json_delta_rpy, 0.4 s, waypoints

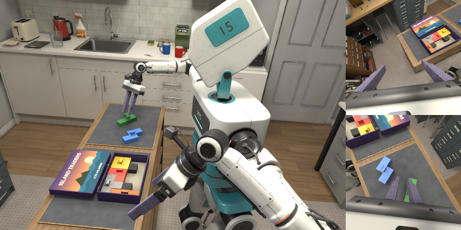R 404 -468 116, 32 26 -91, 63 -77 0, 28. L 386 313 301, 54 -24 -81, -55 -83 -13, 128. Base. Camera 441 796 854, -20 -83 -51, -98 20 5

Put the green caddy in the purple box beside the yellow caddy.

{"right": {"position": {"x": -7.3, "y": -59.8, "z": -35.0}, "rotation": {"roll": -0.6, "pitch": 0.3, "yaw": -6.7}}, "left": {"position": {"x": 0.9, "y": -0.7, "z": 0.3}, "rotation": {"roll": 0.0, "pitch": -0.4, "yaw": -0.3}}}
